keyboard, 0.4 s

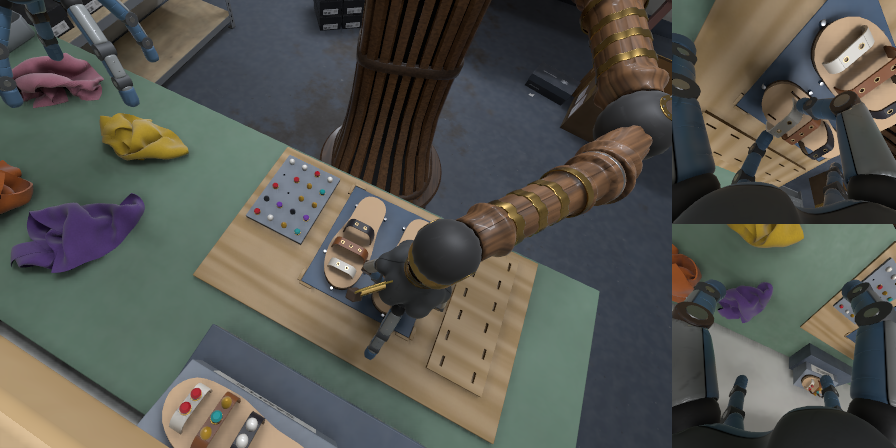R -380 392 442, -3 96 -28, 80 -14 -58, 195, tips 0 -110 179, 109 0 179, 0 109 179, -109 0 179. L 166 649 151, 3 100 6, -89 0 46, 57, tips 0 38 179, 137 0 165, 0 -39 179, -134 0 167. Camera 743, 5 91 42, 100 -6 0

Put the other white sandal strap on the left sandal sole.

L> f9 x15
